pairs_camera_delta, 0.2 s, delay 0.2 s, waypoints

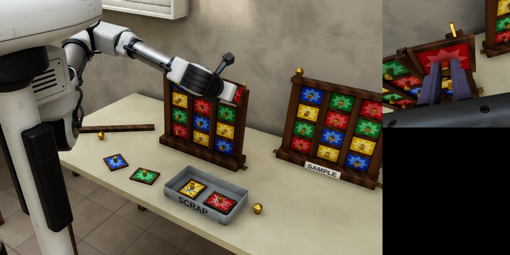R 114 -106 1004, 45 5 89, 83 36 -43, 14. Base. Camera 697, 2 -87 -49

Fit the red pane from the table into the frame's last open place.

position x=-8 y=-58 z=+17 rotation rx=+6.3 ry=+3.8 rz=-7.6 grip=-14 | base forward=+0 left=+0 turn_left=+0.0
